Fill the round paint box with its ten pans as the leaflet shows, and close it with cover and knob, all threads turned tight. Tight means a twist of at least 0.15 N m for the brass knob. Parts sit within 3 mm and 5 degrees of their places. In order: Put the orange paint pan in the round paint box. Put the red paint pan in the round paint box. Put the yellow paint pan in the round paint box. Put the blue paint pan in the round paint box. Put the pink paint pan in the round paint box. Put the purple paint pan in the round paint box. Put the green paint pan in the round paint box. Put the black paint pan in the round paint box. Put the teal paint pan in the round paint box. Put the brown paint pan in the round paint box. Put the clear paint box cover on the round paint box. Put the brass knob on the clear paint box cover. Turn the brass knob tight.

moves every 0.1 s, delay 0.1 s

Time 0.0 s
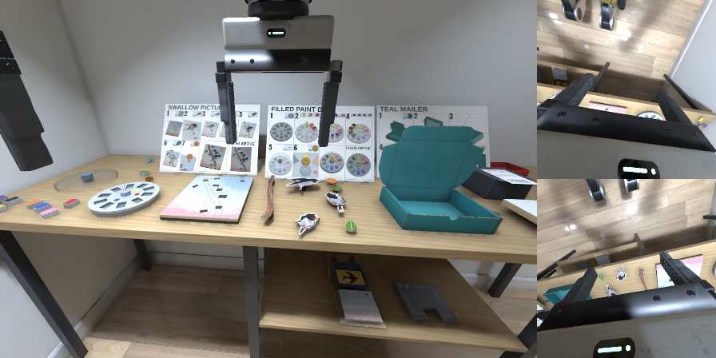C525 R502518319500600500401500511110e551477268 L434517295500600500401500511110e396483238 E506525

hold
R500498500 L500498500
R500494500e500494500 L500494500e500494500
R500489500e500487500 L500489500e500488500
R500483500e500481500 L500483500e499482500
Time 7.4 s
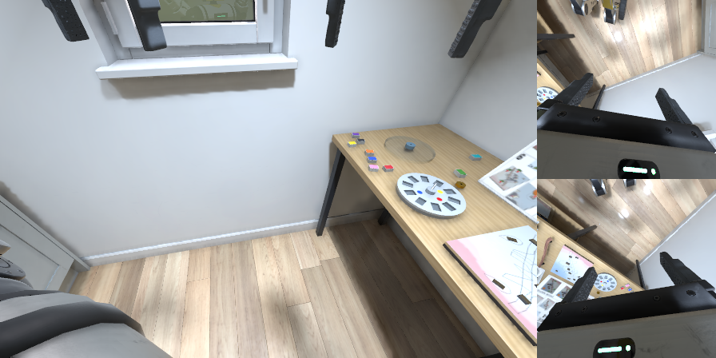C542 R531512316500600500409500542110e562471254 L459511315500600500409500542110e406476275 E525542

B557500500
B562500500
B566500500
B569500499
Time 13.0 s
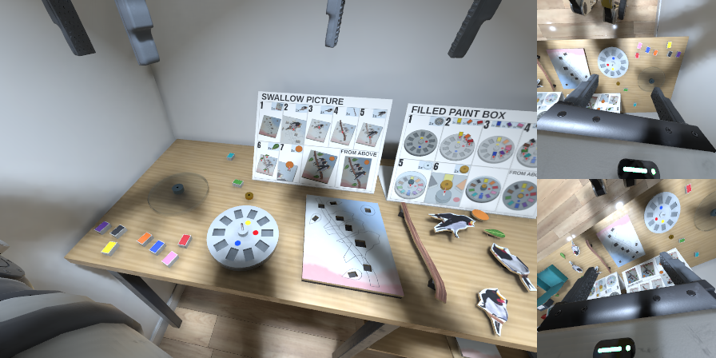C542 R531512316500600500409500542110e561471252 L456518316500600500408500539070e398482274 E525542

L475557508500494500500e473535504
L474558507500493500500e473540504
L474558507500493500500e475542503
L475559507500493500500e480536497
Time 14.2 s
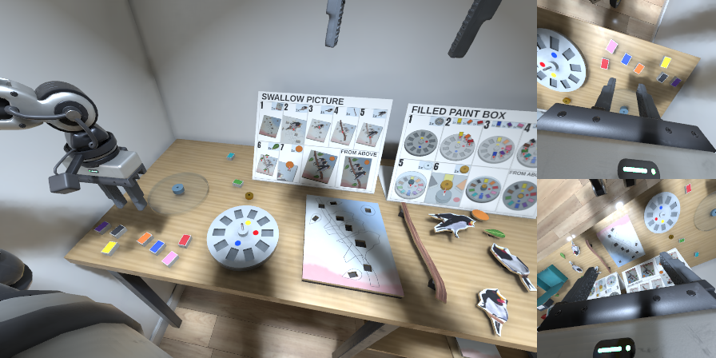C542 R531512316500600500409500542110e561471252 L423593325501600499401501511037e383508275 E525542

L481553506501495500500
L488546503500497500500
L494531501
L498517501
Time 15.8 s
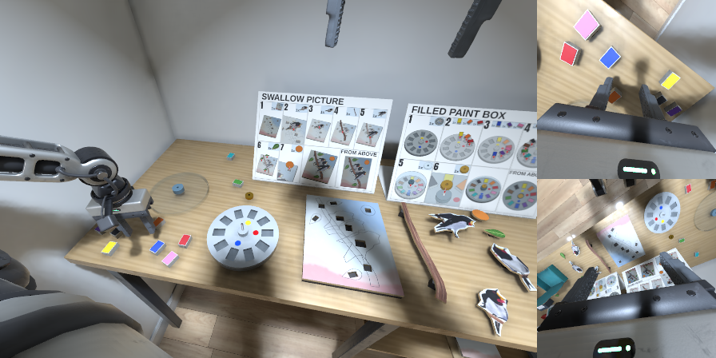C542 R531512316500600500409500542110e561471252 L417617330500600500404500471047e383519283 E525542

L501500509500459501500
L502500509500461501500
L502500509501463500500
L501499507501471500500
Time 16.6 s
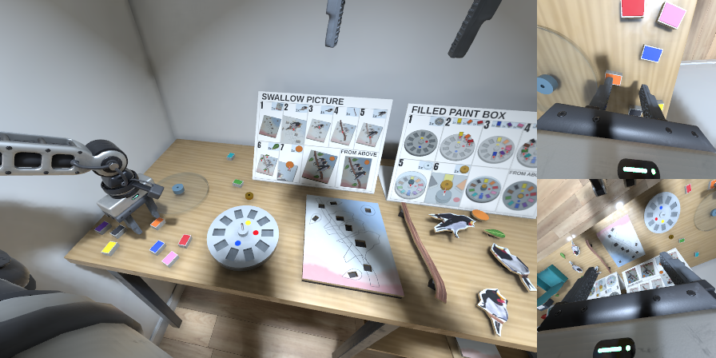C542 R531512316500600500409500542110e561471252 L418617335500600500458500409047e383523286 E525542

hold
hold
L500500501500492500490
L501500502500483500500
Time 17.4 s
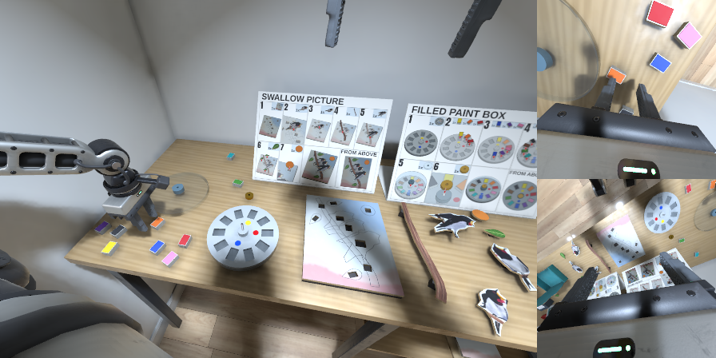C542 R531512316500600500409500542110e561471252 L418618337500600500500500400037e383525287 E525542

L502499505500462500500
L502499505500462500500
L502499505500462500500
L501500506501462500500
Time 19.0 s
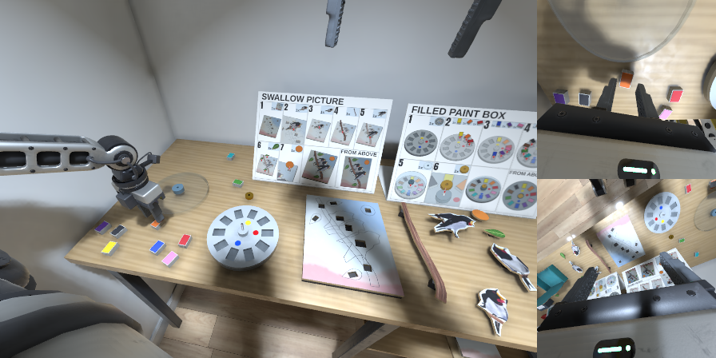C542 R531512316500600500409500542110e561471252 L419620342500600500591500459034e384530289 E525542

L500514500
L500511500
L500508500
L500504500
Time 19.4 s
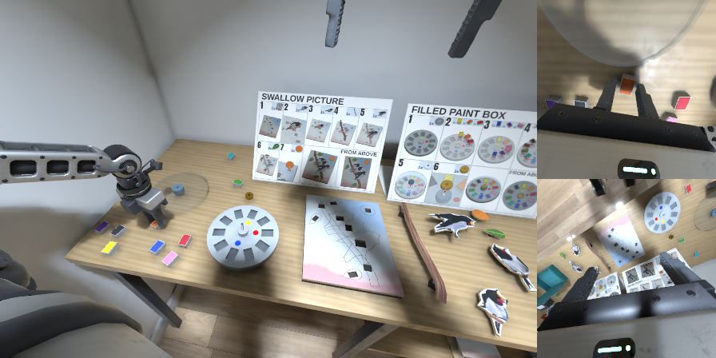C542 R531512316500600500409500542110e561471252 L419625342500600500591500459034e385533290 E525542

hold
hold
L500500500500500500466
hold
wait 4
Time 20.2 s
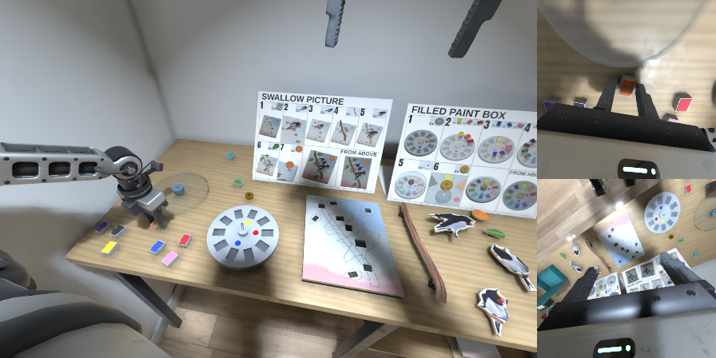C542 R531512316500600500409500542110e561471252 L419625342500600500591500459029e385533290 E525542

hold
hold
L500496500
L500490500
L502477501
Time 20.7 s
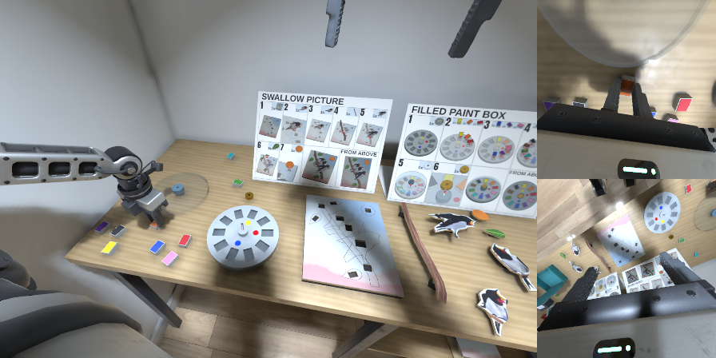C542 R531512316500600500409500542110e561471252 L419624342500600500591500459021e384532290 E525542

L506462500500501500500
L520460500500504500500
L541470499501509501500
L557484499501512501500
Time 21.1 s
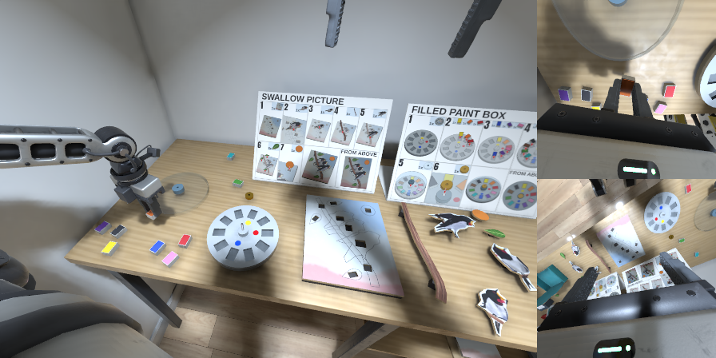C542 R531512316500600500409500542110e561471252 L425610342500600501589501455021e384530290 E525542

L563494500502512501500
L565500500502512500500e526546531
L565501500502513500500
L565500500502513500500
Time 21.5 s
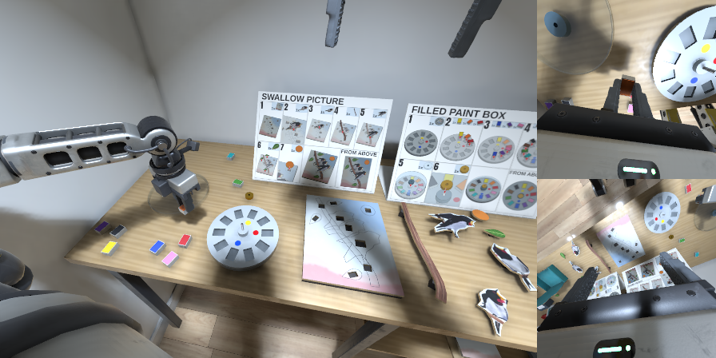C542 R531512316500600500409500542110e561471252 L452607342499600503580503440021e394549302 E525542

L565500499502513500500
L565500499503513500500
L565501499503513500500
L558508499502511500500
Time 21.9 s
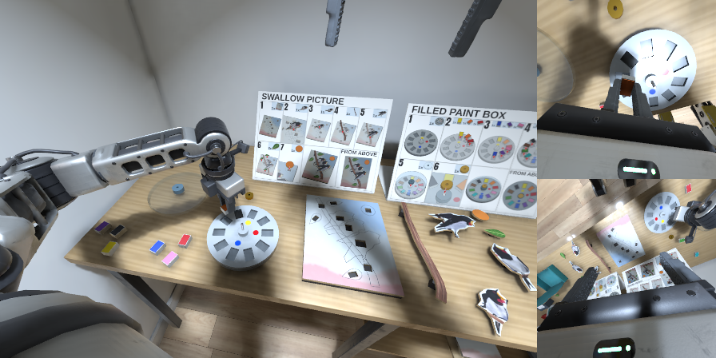C542 R531512316500600500409500542110e561471252 L479607342499600507566506425021e416562314 E525542

L544519499501509500500
L527523499501506500500
L511518500
L502510500
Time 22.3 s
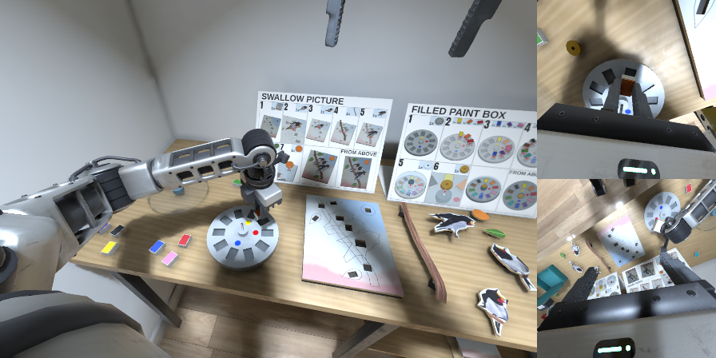C542 R531512316500600500409500542110e561471251 L496614341499600509557508418021e427568317 E525542

L499505500
hold
hold
hold
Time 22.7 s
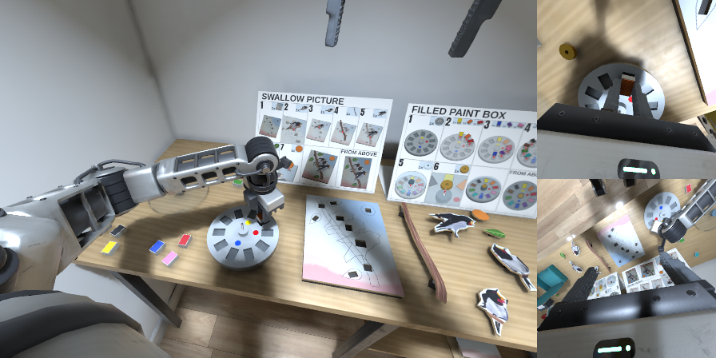C542 R531512316500600500409500542110e561471252 L496616341500600509557507419021e427568317 E525542

L500504501
L500508502
L500509502
L500507500
L500504497
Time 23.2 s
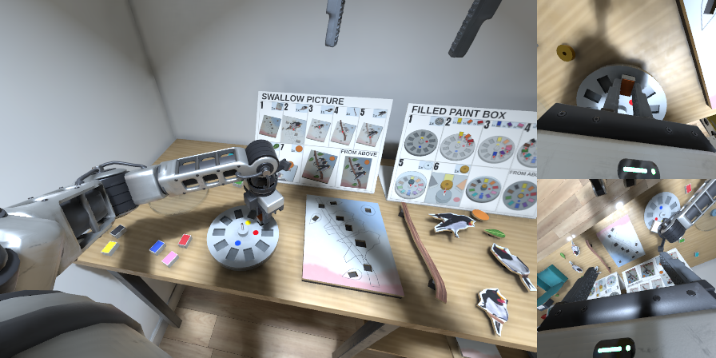C542 R531512316500600500409500542110e561471252 L496619342500600509557507418021e427569316 E525542

L499502495
L499503497497499500500
L499503499494500500500
L499504500493500500500
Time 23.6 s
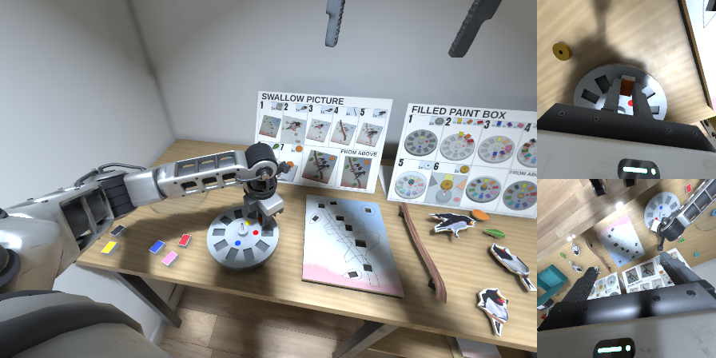C542 R531512316500600500409500542110e561471252 L496620341500600507558505419021e427569316 E525542

L500504500494500500500
L500503500
hold
hold
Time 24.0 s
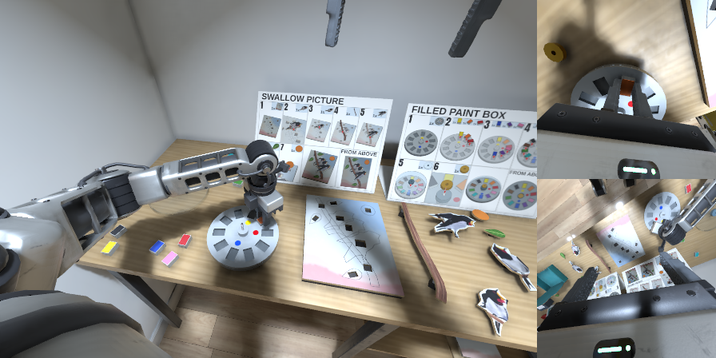C542 R531512316500600500409500542110e561471252 L496621341500600500558500419021e428569316 E525542

L499501500500500500516
hold
hold
hold
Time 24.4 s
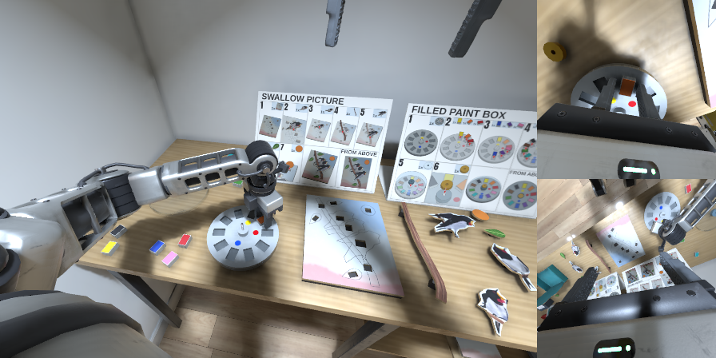C542 R531512316500600500409500542110e561471252 L496622341500600500558500419037e428569316 E525542

L501496500
L500490500
L494479499500498500500
L483468496500493500500
L467469492500486500500
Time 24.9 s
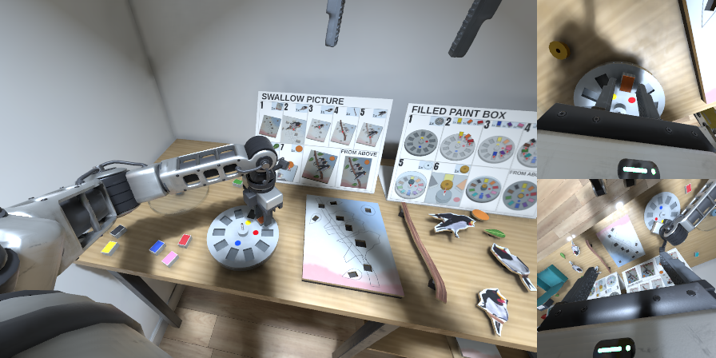C542 R531512316500600500409500542110e561471252 L494615341500600500560500420037e424566317 E525542

L450482487499480500500
L439495484499476500500
L436500483499474501500
L436501483499474501500
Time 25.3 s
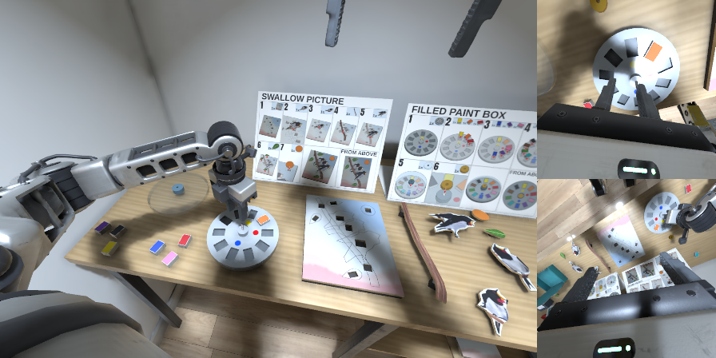C542 R531512316500600500409500542110e561471252 L472609335500600500581500442037e402557306 E525542

L437501483500474500500
L445507485500477500500
L458518489500483500500
L473523494500489500500
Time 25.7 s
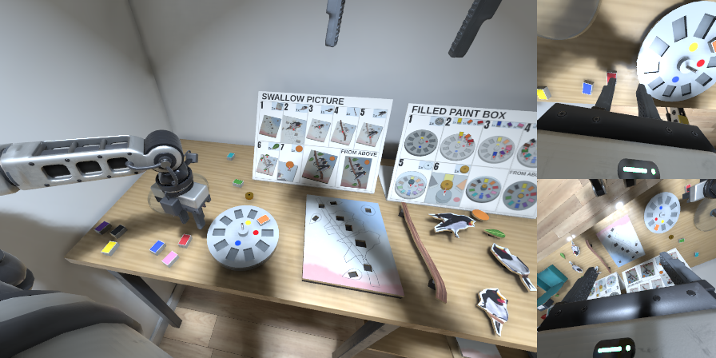C542 R531512316500600500409500542110e561471252 L448611329500600500596500474037e386537293 E525542

L488518498
L497510500
L500505500
hold
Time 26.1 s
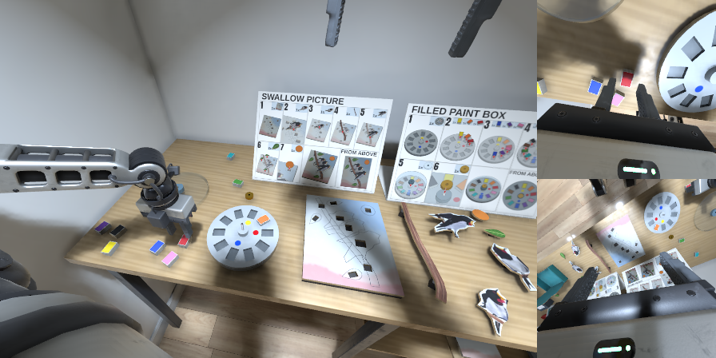C542 R531512316500600500409500542110e561471252 L443618327500600500598500480037e386536292 E525542

hold
L500500500
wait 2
L501506500500499500497
L501512500
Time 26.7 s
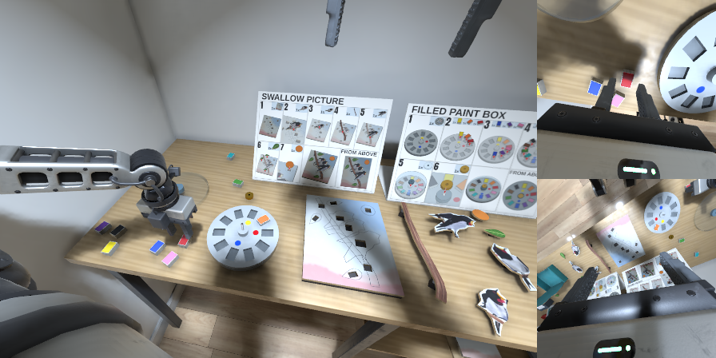C542 R531512316500600500409500542110e561471252 L443619327500600500598500480037e386537292 E525542

L501514500
L500513500
L500511500
L500508500
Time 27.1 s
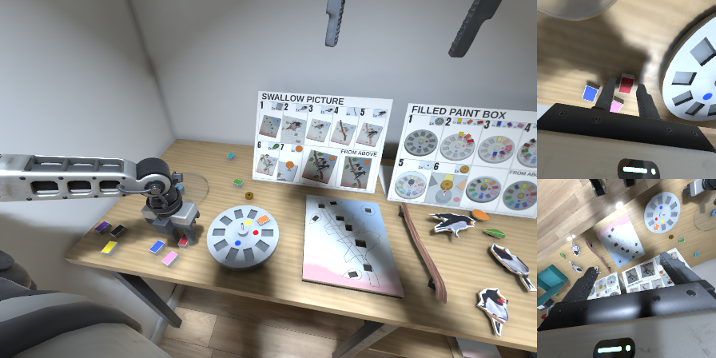C542 R531512316500600500409500542110e561471252 L443624327500600500598500481034e387541293 E525542

L500504500
hold
L500500500
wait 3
L500500500500500500466
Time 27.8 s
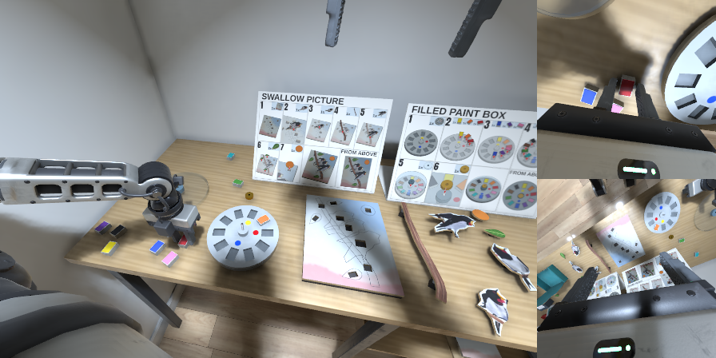C542 R531512316500600500409500542110e561471252 L443625327500600500598500481034e387541293 E525542

hold
hold
hold
L500496500
L500490500
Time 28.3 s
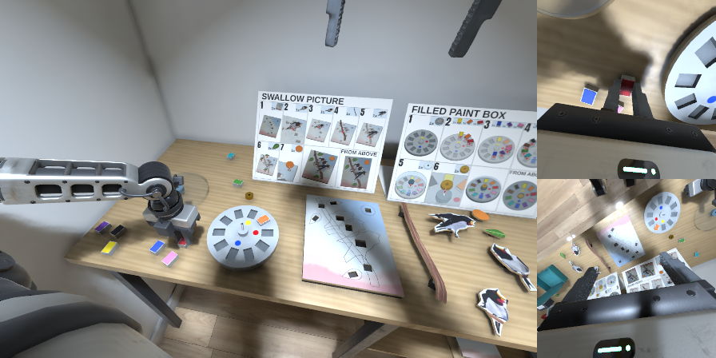C542 R531512316500600500409500542110e561471252 L443625327500600500598500481021e387541293 E525542

L502478500500501500500
L505463500500503501500
L518460501500513501500
L536470503501527501500
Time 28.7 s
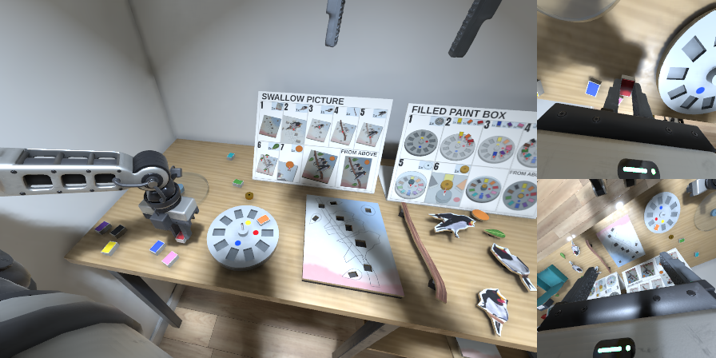C542 R531512316500600500409500542110e561471252 L445614328499600501597501477021e386538293 E525542

L550484504501536501500
L556494505502540501500e538549532
L557498505503541501500
L557500504503541500500
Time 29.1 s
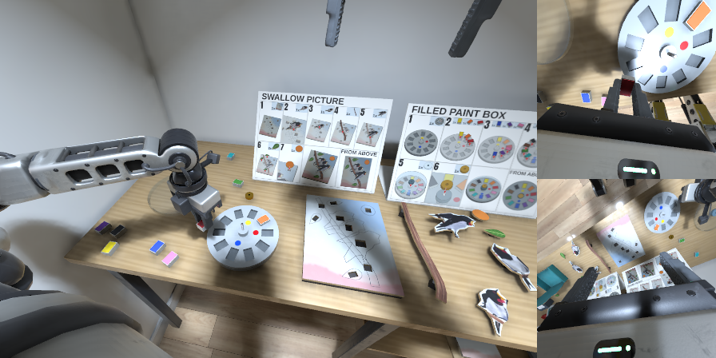C542 R531512316500600500409500542110e561471251 L466607329499600503572503431021e401557305 E525542

L557501504503540500500
L557502505503540499500
L551508504502536499500
L540518502502529499500
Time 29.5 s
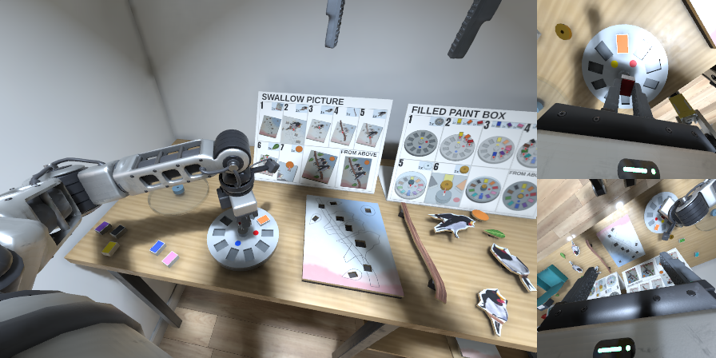C542 R531512316500600500409500542110e561471251 L490608331502600507521506402021e421566315 E525542

L525522501501518499500
L510517501500508499500
L501510500500502499500
L499505500
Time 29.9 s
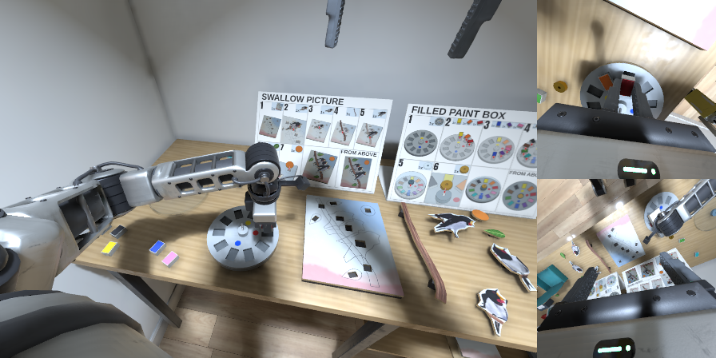C542 R531512316500600500409500542110e561471251 L499616332504600507498507400021e426569316 E525542

hold
L500501500
hold
hold
hold
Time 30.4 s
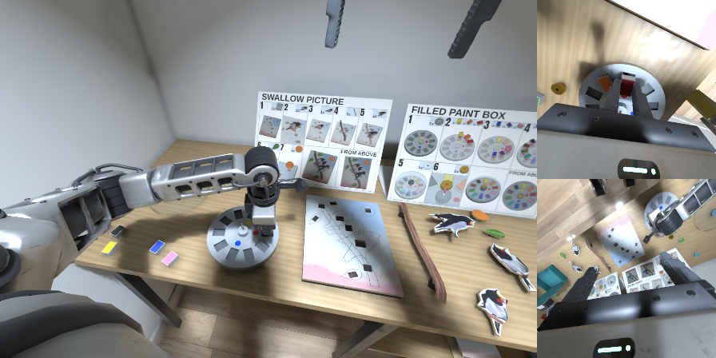C542 R531512316500600500409500542110e561471252 L499617332505600507499507400021e426569315 E525542

L501504500500499500500
L501508500
L501508500
L500506500
L498504498
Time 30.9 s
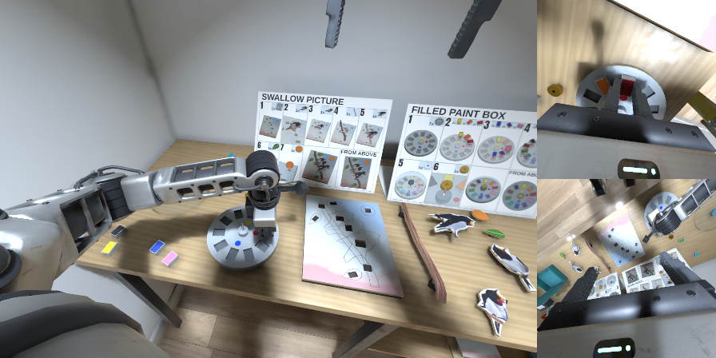C542 R531512316500600500409500542110e561471252 L499619332505600507499507400021e426570315 E525542

L497502497
L498503498498500502500
L499503499495500503500
L500504500494500504500
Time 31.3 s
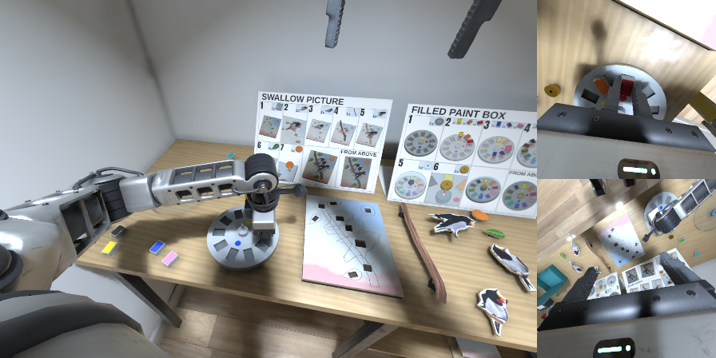C542 R531512316500600500409500542110e561471252 L499620332504600506499506400021e426570315 E525542

L500504500495500503500
hold
hold
L500501500500500500510
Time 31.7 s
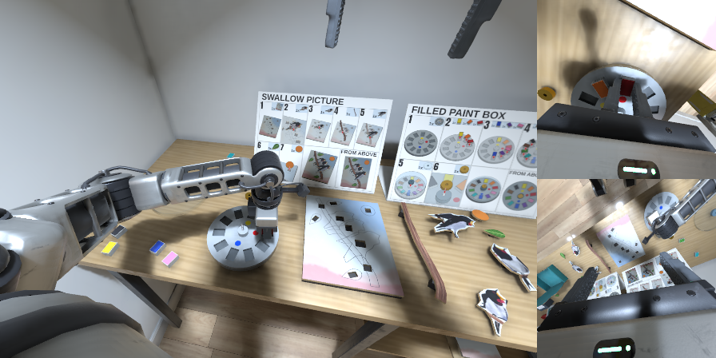C542 R531512316500600500409500542110e561471251 L499622332500600500499500400021e428571316 E525542

L500501500500500501507
hold
L500499500500500500500
L500498500
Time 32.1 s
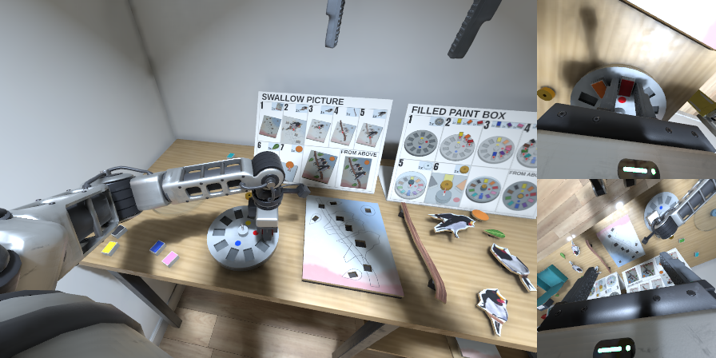C542 R531512316500600500409500542110e561471252 L499622332500600500499500400028e429571316 E525542

L500493500
L498486500500499500500
L489474499500496500500
L478467498500491500500
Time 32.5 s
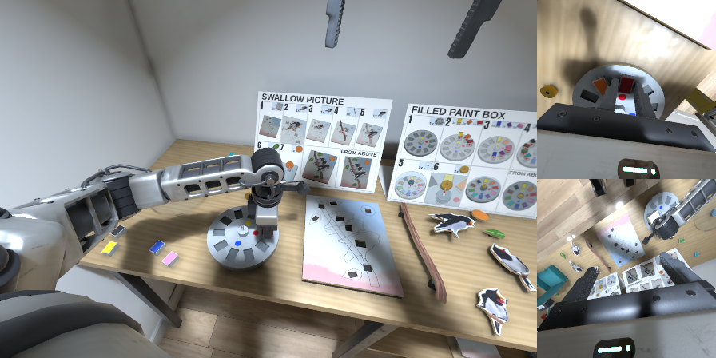C542 R531512316500600500409500542110e561471252 L498618331500600500500500400028e427568316 E525542

L461476497500484500500
L446490495500479500500
L439498494499477500500
L438499494499476500500
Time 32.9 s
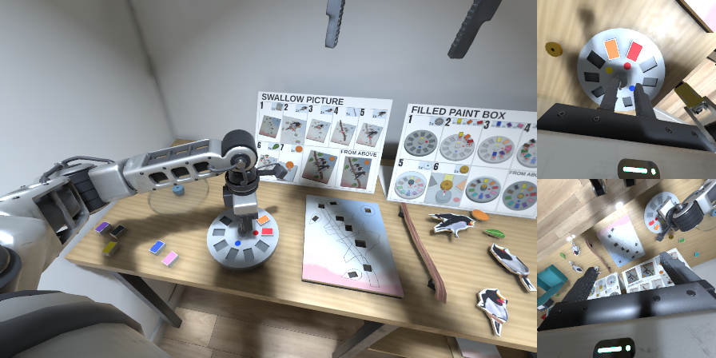C542 R531512316500600500409500542110e561471252 L480609330500600501525500403028e407560309 E525542

L438500494500476500500
L438500494500476500500
L439500495500476501500
L439500495500476501500
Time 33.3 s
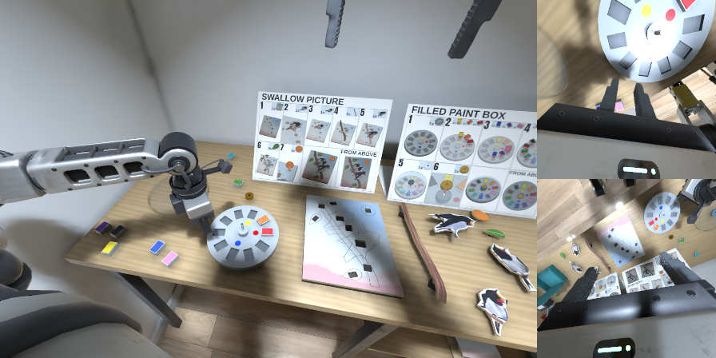C542 R531512316500600500409500542110e561471252 L453609327500600500557500418028e387540294 E525542

L438500495500476500500
L438499494499476500500e491440467
L438499495500476500500e497452469
L439500495500476500500
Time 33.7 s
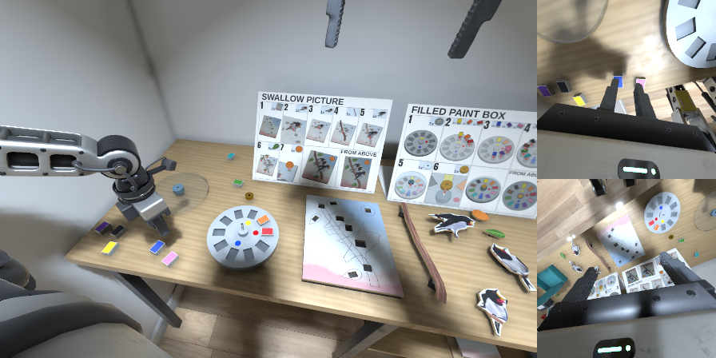C542 R532512316500600500409500542110e561471252 L427609324500600500582500443028e383514280 E525542

L438501495500476500500
L440503495500477500500
L452513496500482501500
L468522497500488501500
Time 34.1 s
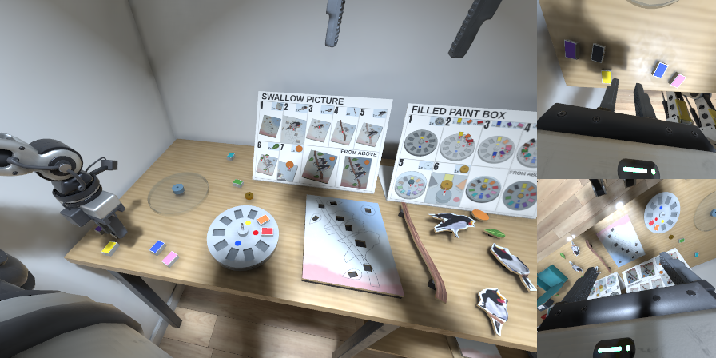C542 R531512316500600500409500542110e561471252 L402610322500600500597500475028e383505273 E525542

L484522498500494500500
L495514499
L500507499
hold
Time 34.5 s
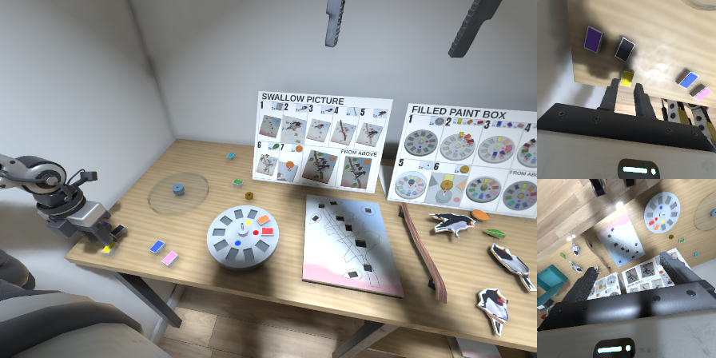C542 R531512316500600500409500542110e561471252 L396618321501600500598499483028e383508275 E525542

L500501500
hold
hold
hold
L501506501500500500506
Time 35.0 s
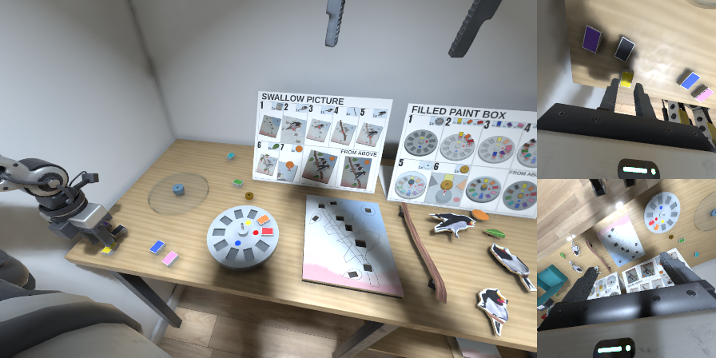C542 R531512316500600500409500542110e561471252 L396618321500600500598500482028e383508275 E525542

L501511501500501500500
L500514501
L500513500
L500511500
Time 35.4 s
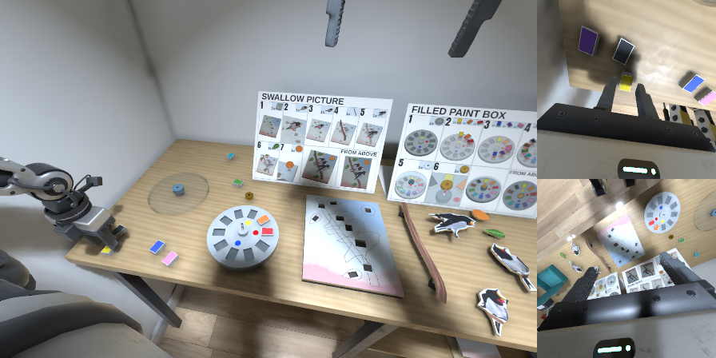C542 R531512316500600500409500542110e561471252 L396623322500600500598500481034e383512278 E525542

L499508500
L500504500
hold
hold
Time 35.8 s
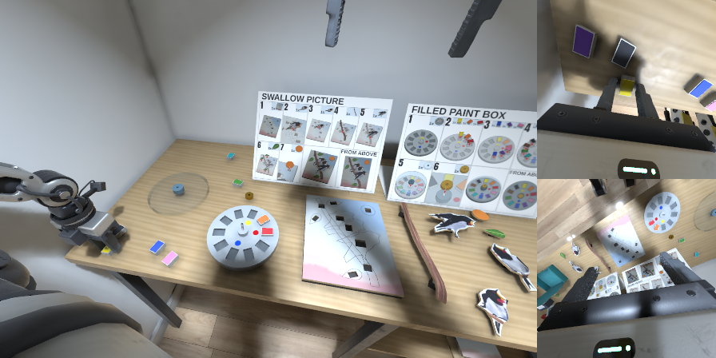C542 R531512316500600500409500542110e561471252 L396625322500600500598500482034e382513279 E525542

L500500500500500500466
hold
hold
hold
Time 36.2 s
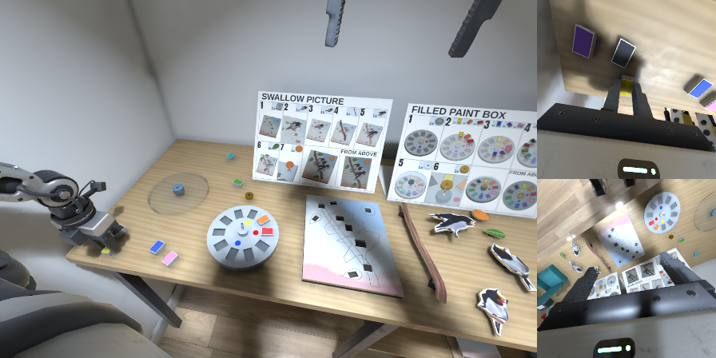C542 R531512316500600500409500542110e561471252 L396625322500600500598500482021e382513279 E525542

L500497500
L500490500
L502478501
L505464502
L516461504500501501500
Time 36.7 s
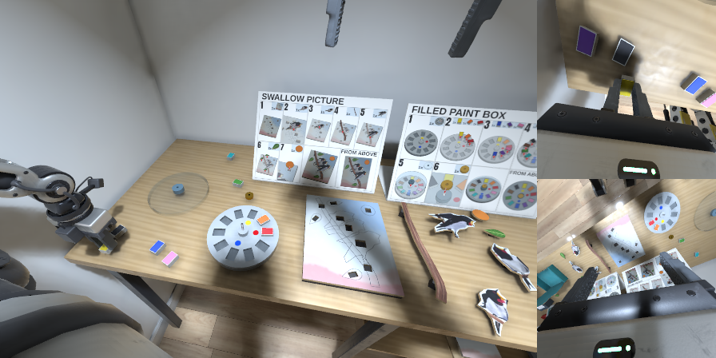C542 R531512316500600500409500542110e561471252 L397619322500600500598500481021e383508275 E525542

L534469509500502501500e501495496
L549482513500503501500e498511508
L556493516501503501500
L557500516501502501500
